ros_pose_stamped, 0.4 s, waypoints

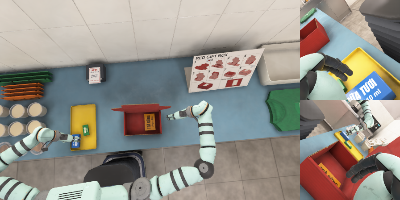R 445 -447 953, 1 26 -97, 1 97 26, 53, tips 13 6 104, 18 72 106, 3 72 106. L 384 197 860, -16 1 -99, 8 100 0, 63, tips 12 -1 105, 18 -77 106, 3 -77 105. Base. Camera 343 -296 1990, 21 -2 -98, -12 -99 0
right_pose: {position: {x: 0.4447, y: -0.4475, z: 0.9530}, orientation: {x: 0.003, y: 0.991, z: 0.131, w: 0.002}}
right_gripper: {position: 0.0530}
right_thumb: {thumb_x: 0.0126, thumb_y: 0.0064, thumb_z: 0.1045}
right_index: {index_x: 0.0178, index_y: 0.0717, index_z: 0.1056}
right_middle: {middle_x: 0.0034, middle_y: 0.0723, middle_z: 0.1056}
left_pose: {position: {x: 0.3837, y: 0.1968, z: 0.8597}, orientation: {x: -0.039, y: -0.996, z: -0.004, w: 0.083}}
left_gripper: {position: 0.0633}
left_thumb: {thumb_x: 0.0125, thumb_y: -0.0011, thumb_z: 0.1048}
left_index: {index_x: 0.0176, index_y: -0.0771, index_z: 0.1056}
left_middle: {middle_x: 0.0031, middle_y: -0.0768, middle_z: 0.1051}
base: {forward: 0.0000, left: 0.0000, turn_left: 0.000}

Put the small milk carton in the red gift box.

right_pose: {position: {x: 0.4450, y: -0.4473, z: 0.9528}, orientation: {x: 0.003, y: 0.991, z: 0.131, w: 0.003}}
right_gripper: {position: 0.0524}
right_thumb: {thumb_x: 0.0126, thumb_y: 0.0066, thumb_z: 0.1045}
right_middle: {middle_x: 0.0034, middle_y: 0.0721, middle_z: 0.1056}
left_pose: {position: {x: 0.3827, y: 0.1962, z: 0.8261}, orientation: {x: -0.039, y: -0.996, z: -0.004, w: 0.082}}
left_gripper: {position: 0.0636}
left_thumb: {thumb_x: 0.0126, thumb_y: -0.0014, thumb_z: 0.1047}
left_index: {index_x: 0.0176, index_y: -0.0773, index_z: 0.1056}
left_middle: {middle_x: 0.0032, middle_y: -0.0770, middle_z: 0.1051}
base: {forward: 0.0001, left: 0.0002, turn_left: 0.000}
